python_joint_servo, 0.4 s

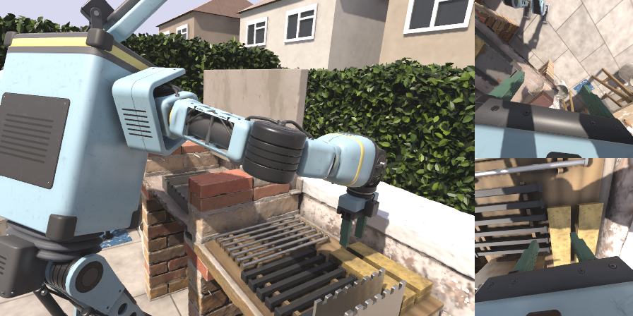R joints 126 114 -114 87 84 -81 92, 202 -720 126, 0 1 -100, 89 -45 0, 63. L joints 130 67 -79 124 115 -110 62, 342 308 399, 0 0 -100, 0 100 0, 110. Torso joints 464. Base. Camera -538 -707 506, 89 39 -26, 41 -91 5
right.servo_j([2.193, 1.990, -1.995, 1.519, 1.471, -1.411, 1.598])
right.gripper.move(0.063)
left.servo_j([2.267, 1.175, -1.373, 2.171, 2.010, -1.917, 1.090])
left.gripper.move(0.110)
torso.move(0.464)
base.move(0.000, 0.000, 0.000)

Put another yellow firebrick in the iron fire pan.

right.servo_j([2.259, 1.917, -2.161, 1.228, 1.537, -1.295, 1.527])
left.servo_j([2.275, 1.177, -1.395, 2.171, 2.007, -1.908, 1.084])
torso.move(0.466)
